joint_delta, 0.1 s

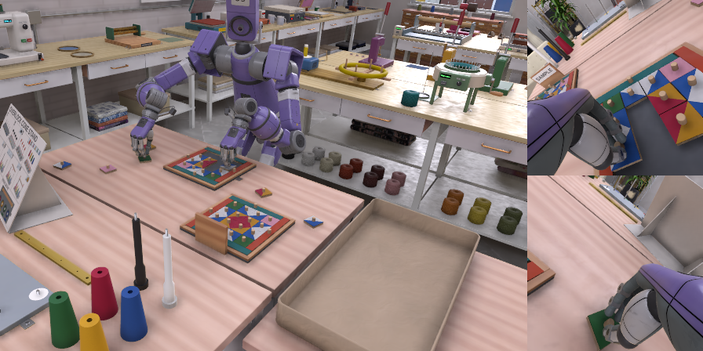R joints 78 41 -54 105 34 -79 51, 576 -160 32, 0 0 -100, 100 0 0, 11, tips 15 33 124, 24 58 126, 7 59 125, -10 41 65. L joints 47 23 -18 128 16 -104 29, 472 164 42, -4 1 -100, -100 -1 3, 5, tips 15 -36 125, 24 -55 126, 7 -56 125, -10 -40 65. Torso joints 404. Base. Camera 1781 924 777, -81 -37 -46, -45 89 7

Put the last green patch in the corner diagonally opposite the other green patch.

R494499498496494507501491t500504500i500494500m500494500r500500500 L493502500492498515498498t500499499i500501500m500501500r500500500
